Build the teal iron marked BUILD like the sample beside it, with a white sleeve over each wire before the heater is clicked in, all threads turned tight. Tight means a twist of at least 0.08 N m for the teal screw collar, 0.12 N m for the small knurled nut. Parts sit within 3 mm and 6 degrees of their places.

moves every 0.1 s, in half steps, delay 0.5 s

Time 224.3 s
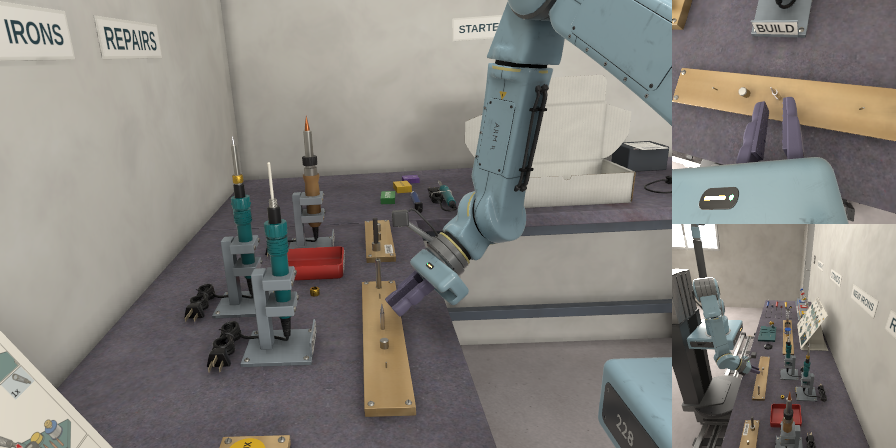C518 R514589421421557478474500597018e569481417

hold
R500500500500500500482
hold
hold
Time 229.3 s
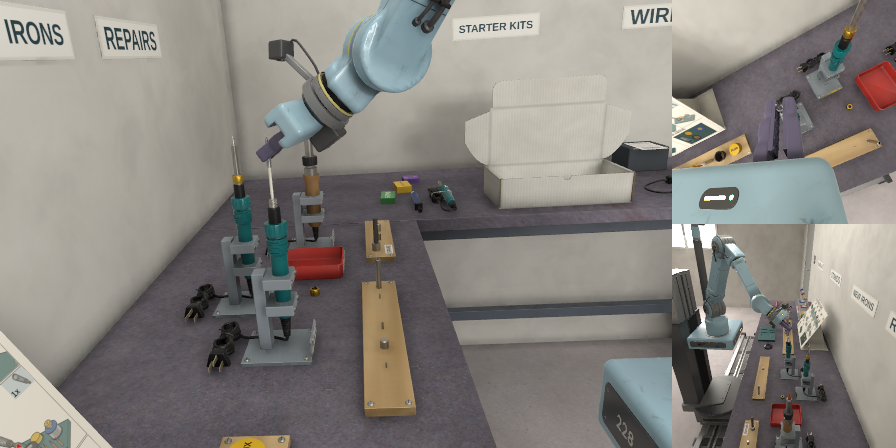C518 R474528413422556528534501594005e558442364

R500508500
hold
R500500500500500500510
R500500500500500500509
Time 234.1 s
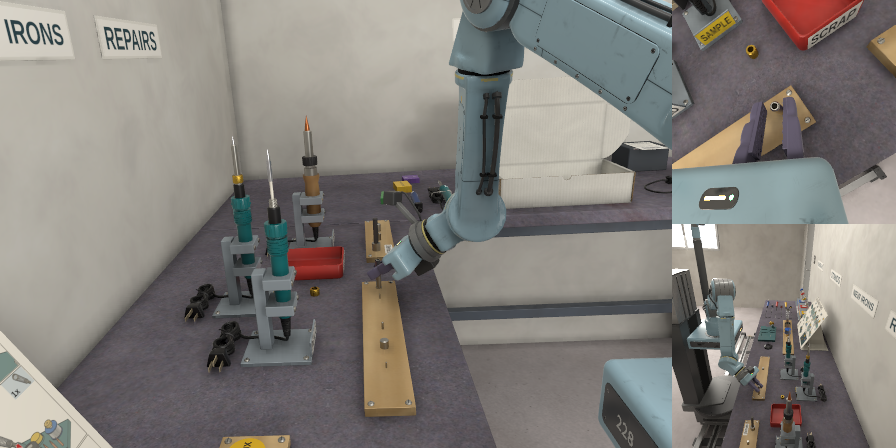C518 R511589455426556537546501589020e553483412

hold
hold
R500480500
R498456499
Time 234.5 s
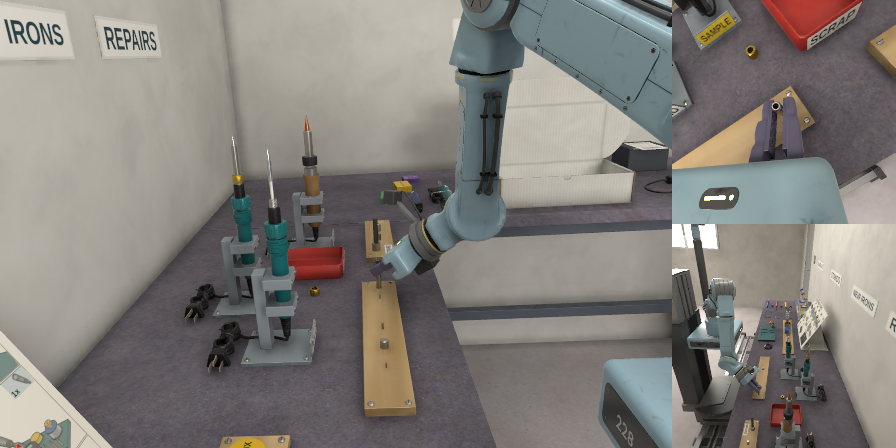C518 R511589455426556537546501589008e553483412

R490434489500496500500
R479420478500490500500
R472412470500484500500e522432455
R467412466500482500500e523434453
R466414463500482500500e521438448
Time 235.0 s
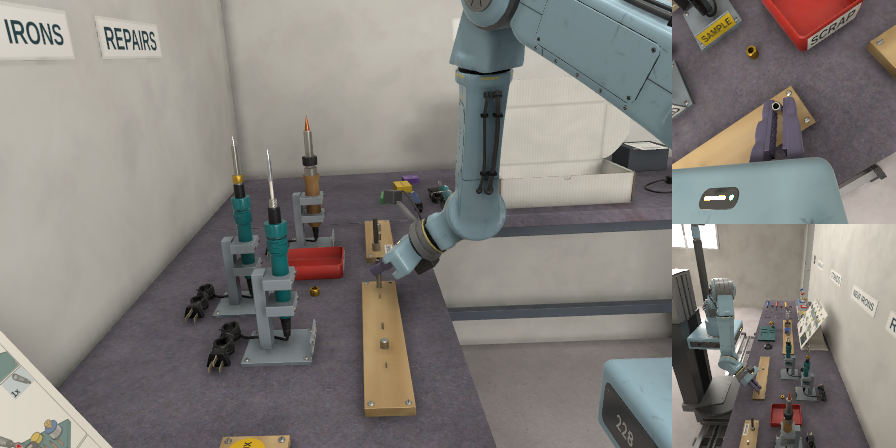C518 R511587455426556537546501589008e553481411

R464412462500482500500
R464410462500482500500
R466412463500484500500
R464412462500482500500
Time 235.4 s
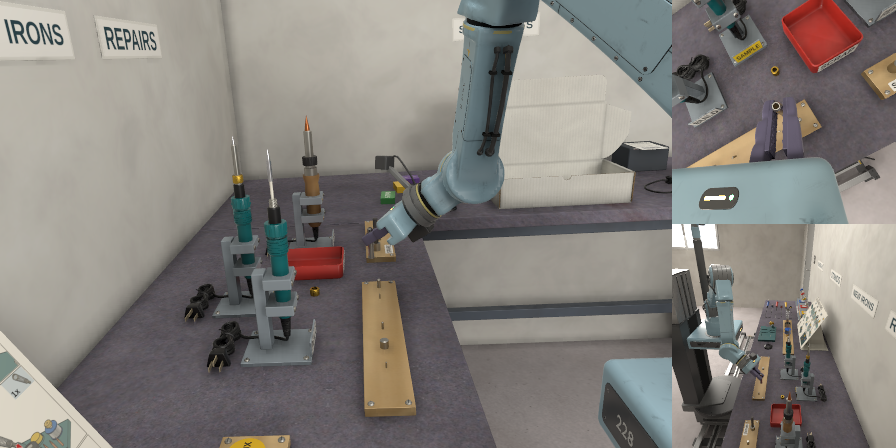C518 R507571450424556532539500592008e556468402

R466412463500482500500
R466412463500482500500
R467414461500482500500
R465414460500482500500
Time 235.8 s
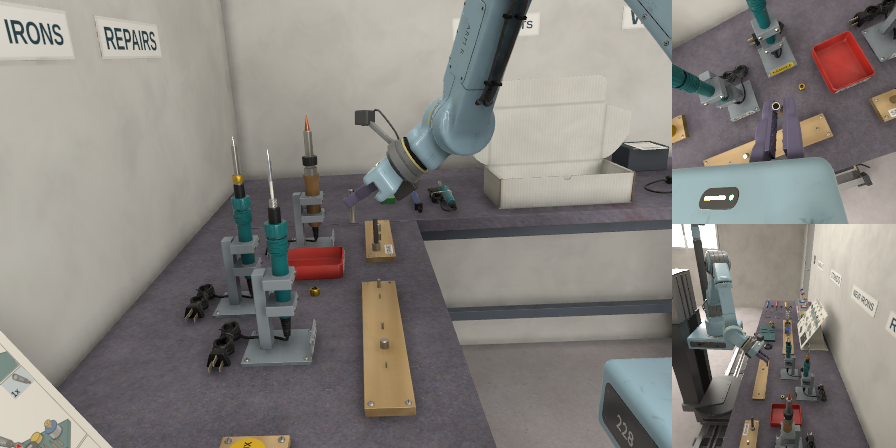C518 R500552442421557522527500596008e561455391

R463416460499484502500
R457436454499488502500
R449458447500490500500
R446480443
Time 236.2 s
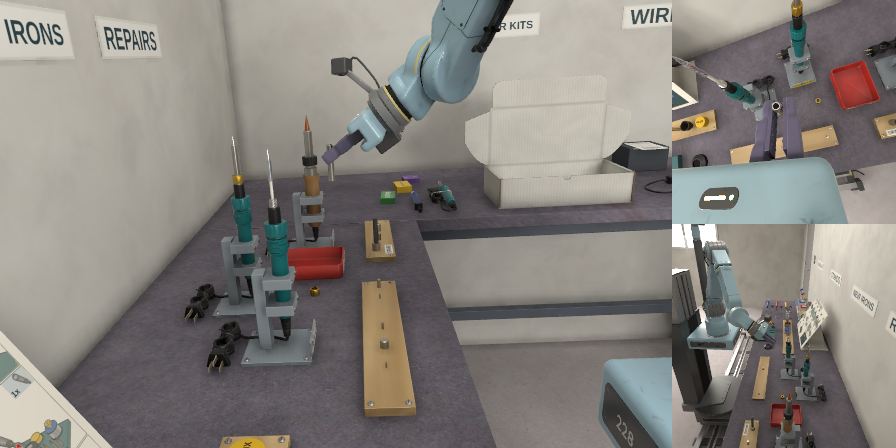C518 R493532434419557512514500599008e564446379

R449496447
R467514466
R483524484
R494518493
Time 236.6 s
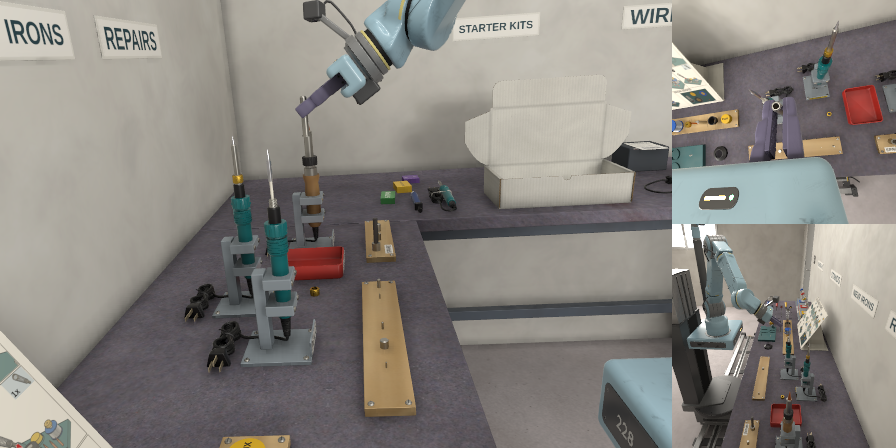C518 R485515424418557502502500600008e566441369

R499506497
hold
hold
hold
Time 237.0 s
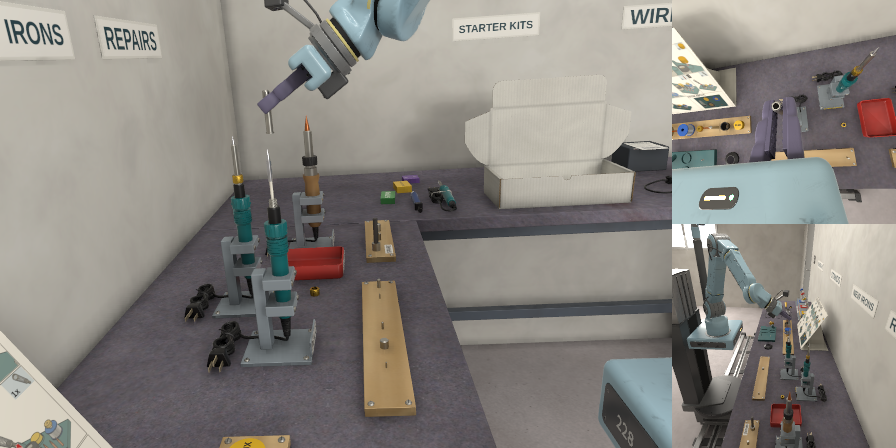C518 R475514413418557500500500600008e563440364

hold
hold
R499518502
R499532502498500499500
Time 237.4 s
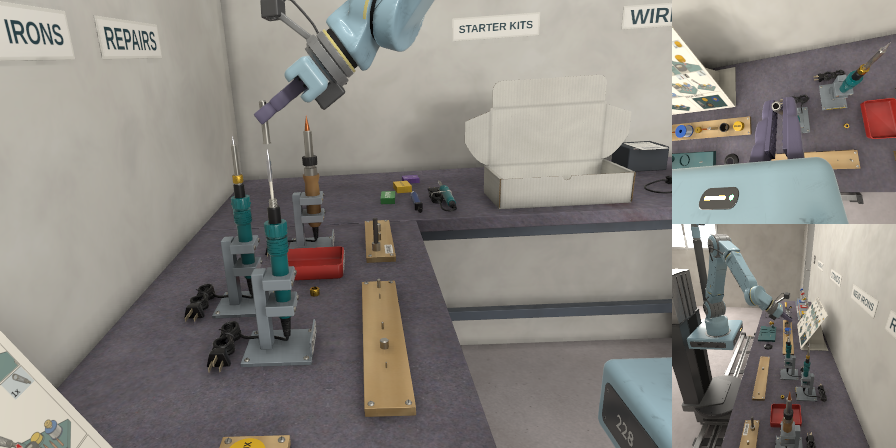C518 R474516413418557500500500600008e563440365

R499534502
R500524500
Re501504512
R500504500
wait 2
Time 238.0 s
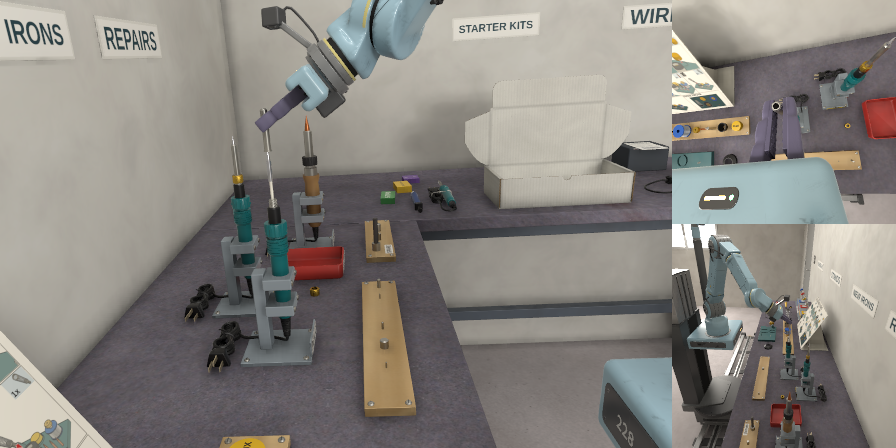C518 R474520413418557500500500600008e561442367

R500520500
R500540500
R497546501
R500540500
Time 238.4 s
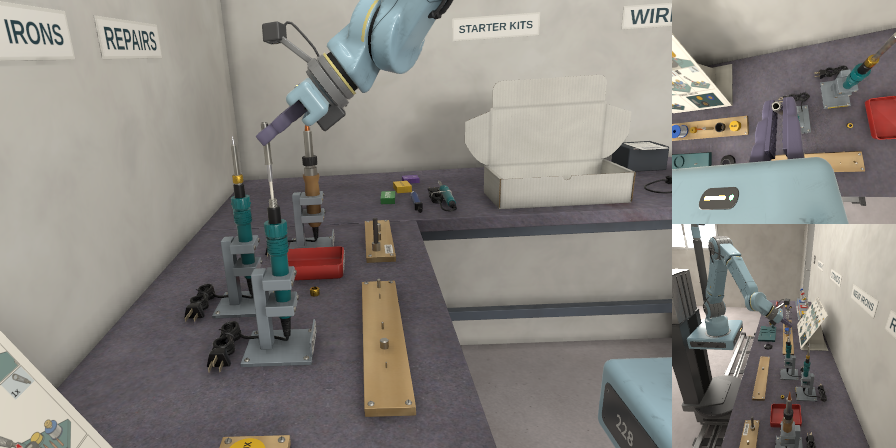C518 R474523413418557500500500600008e561443369

R501530498
R500524500
R500512500
R500504500500500500510
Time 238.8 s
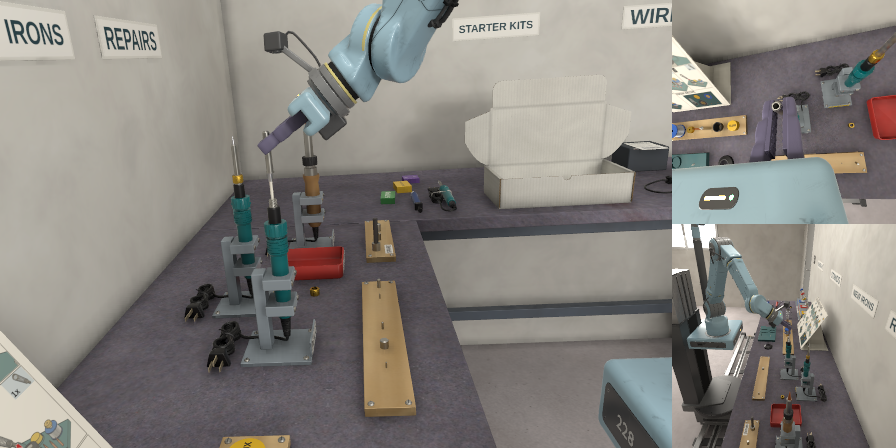C518 R474527413418557500500500600008e559444371

hold
hold
hold
hold
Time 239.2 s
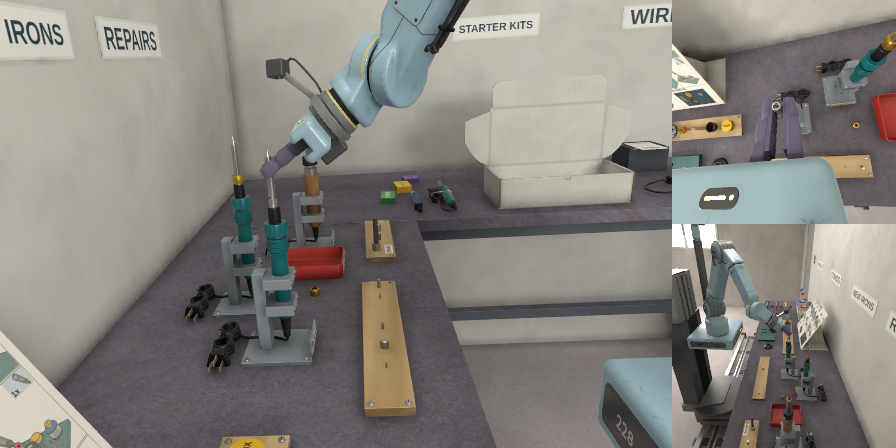C518 R474534413418557500500500600008e557447374

hold
R516496503
R534494507500502500503
R552504517499504502500
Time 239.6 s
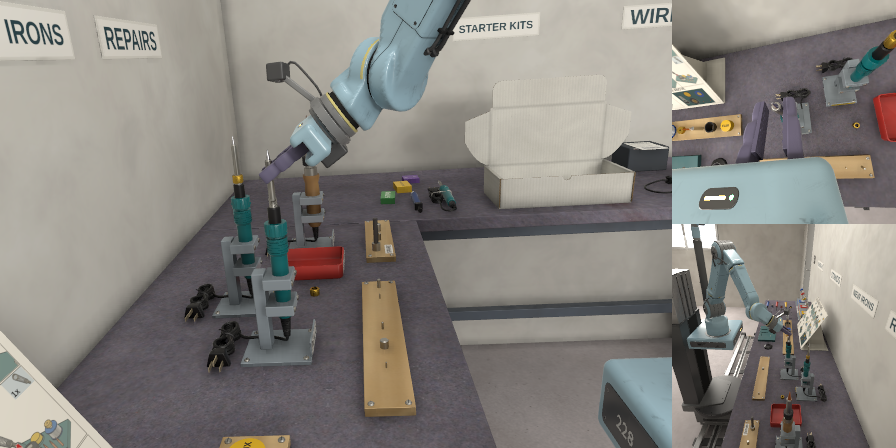C518 R474535413418557500500500600018e557447375

R559522529500506500508
R548552545500510500500
R530576555500514500500
R522588564500514500500
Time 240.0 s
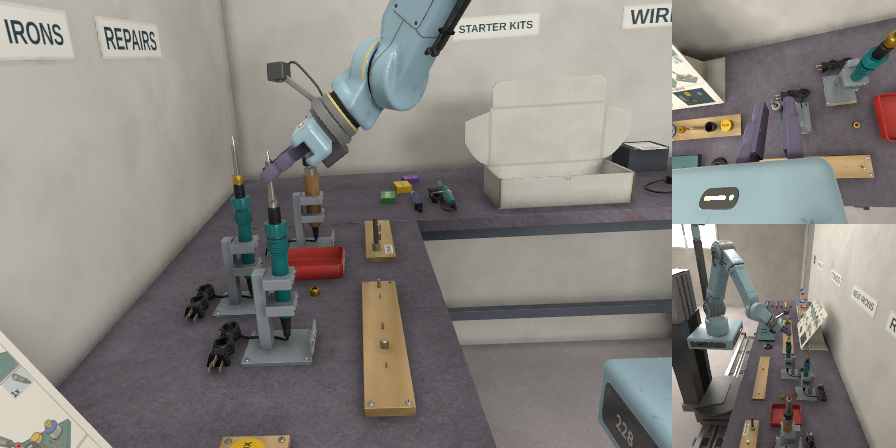C518 R475534413418557500500500600018e557446374

R520584564500514500500
R522588564500516500500e482562569
R522590564500516500503
R524588563500516500500
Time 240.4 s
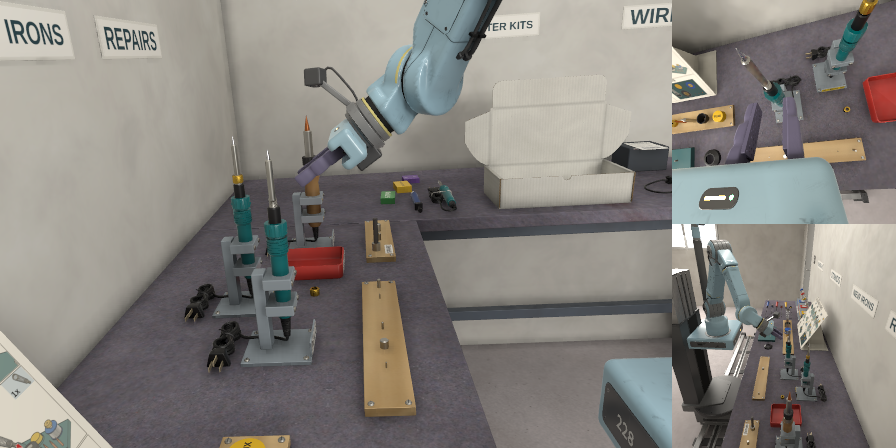C518 R486539419418556504505500600026e560447378

R521584562500516500500
R521586562500516500500
R519584561501514498500
R499576552500510500500
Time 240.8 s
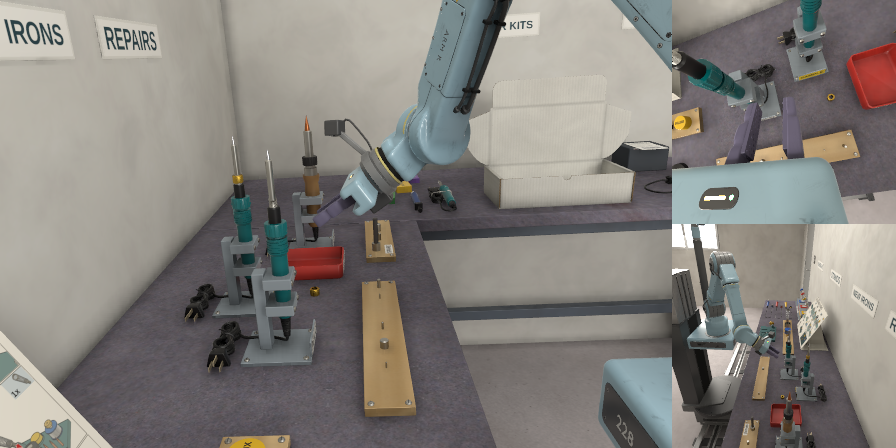C518 R490558433418556513516501599026e555459393

R478566540500508500500e479568532
R465552528
R467530516
R477514507
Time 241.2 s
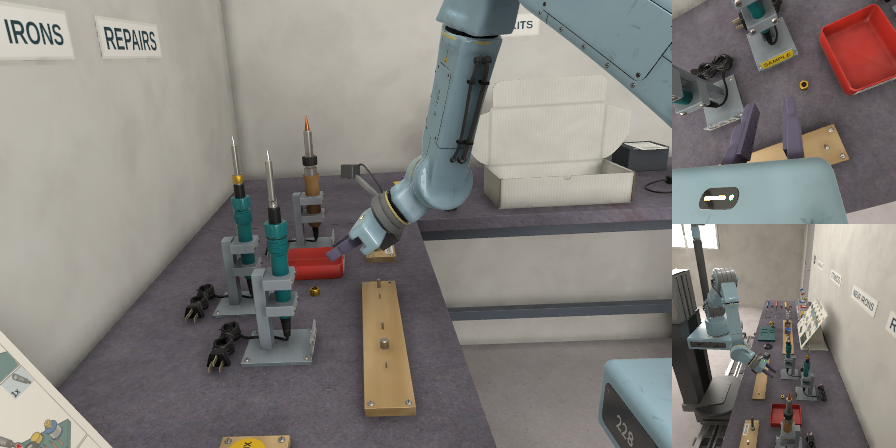C518 R495577447420556522527501596029e551475405

R491504500
hold
hold
hold
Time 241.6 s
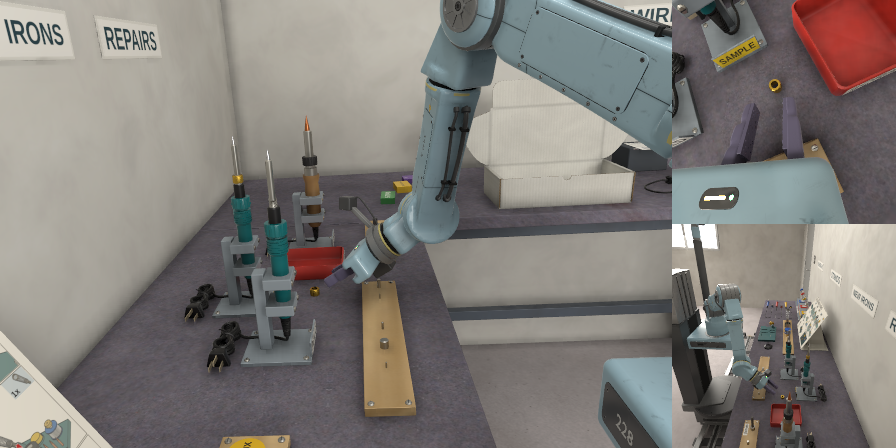C518 R491592457422556527533501594029e547489413

hold
hold
R488508503
R476518505
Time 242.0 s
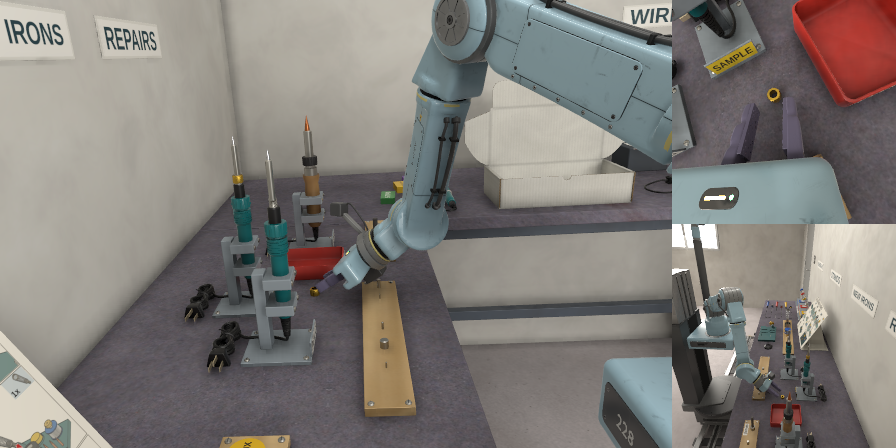C518 R488593458422556527533501594029e545492413

R472520503
R479514502
R487508501
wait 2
R501500498502500501471
